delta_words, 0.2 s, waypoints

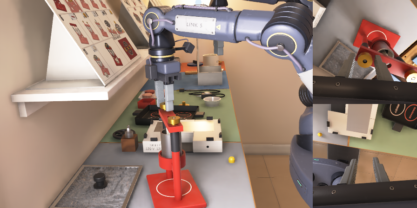R 214 181 1242, 0 100 0, -11 0 99, 32. L 6 264 888, 0 100 0, 45 0 -89, 40. Base. Camera 500, -2 28 96, 100 7 0

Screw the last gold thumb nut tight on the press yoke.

R right 0 L right 2 ccw 26 B500500500
